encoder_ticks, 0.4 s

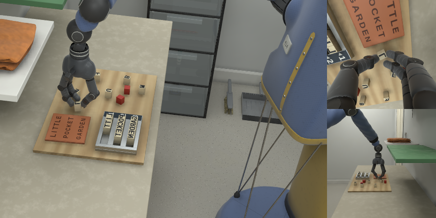R joints 123 16 -138 95 -50 28 -159, 830 -99 52, 1 0 -100, 82 -58 1, 13, tips 0 -17 175, 15 21 178, -15 16 176. Torso joints 543. Base. Camera 955 1358 1148, -22 -76 -61, -97 21 9
3450,2226,482,3132,1477,2364,243,13,0,-17,175,15,21,178,-15,16,176,543,0,0,2048

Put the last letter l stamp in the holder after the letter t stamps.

3465,2237,526,3125,1419,2390,333,0,0,-12,173,15,12,175,-15,14,176,544,0,0,2048
